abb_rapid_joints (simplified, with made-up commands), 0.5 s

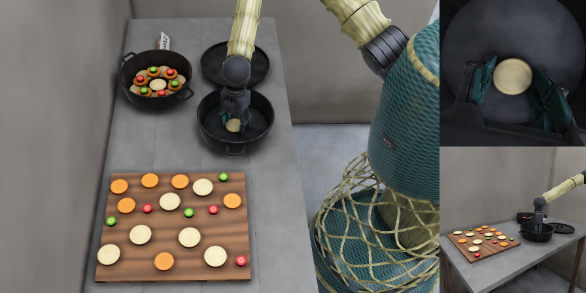R joints 148 64 20 134 -83 -65 20, 513 -353 839, 0 0 -100, -55 83 0, 60. Torso joints 537. Base. Camera 993 575 1993, -26 -57 -78, -91 42 0
MoveAbsJ [148.1,63.8,20.2,133.5,-82.6,-64.8,19.9], v10, fine, tool0;
g_MoveTo 60.2;
Set_torso [537.1];
Set_base [0.0,0.0,0.0];

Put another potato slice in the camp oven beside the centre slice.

MoveAbsJ [149.5,63.9,20.1,133.7,-81.6,-65.6,19.5], v20, fine, tool0;
g_MoveTo 72.2;
Set_base [0.1,0.0,0.0];
